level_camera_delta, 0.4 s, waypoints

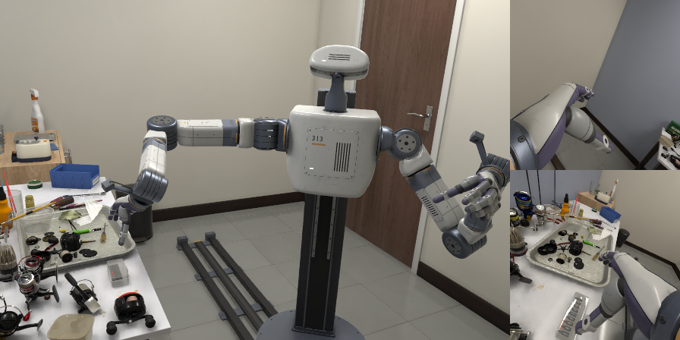R -376 544 1121, -32 95 -5, -45 -10 89, 96, tips 16 -25 115, 21 119 116, 4 120 117, -13 121 113, -28 116 93. L 453 325 886, -88 41 -23, -11 29 95, 96, tips 15 12 123, 21 -106 124, 4 -106 125, -13 -107 122, -28 -104 102. Base. Camera 671, 1 29 96, 100 -4 0

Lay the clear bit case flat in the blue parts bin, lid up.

R504563460502502484500t500500500i500500500m500500500l501500500 L500500500 B500500500
